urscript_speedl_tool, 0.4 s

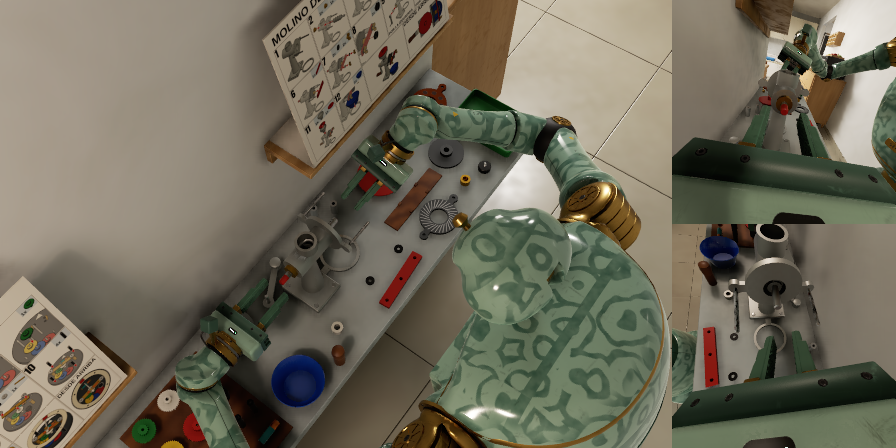R -56 1363 788, -62 67 -41, -74 -34 58, 23. L -211 1365 591, 61 0 79, 79 0 -61, 39. Base. Camera 2315, -6 88 47, 100 7 0

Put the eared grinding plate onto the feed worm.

speedl(in_tool([-0.006, -0.005, -0.004, 0.02, -0.03, 0.00]), a=5) # right
rq_move(201) # right
speedl(in_tool([-0.001, 0.007, -0.003, 0.00, -0.03, 0.00]), a=5) # left
rq_move(165) # left
set_base([0.000, 0.000, 0.000])
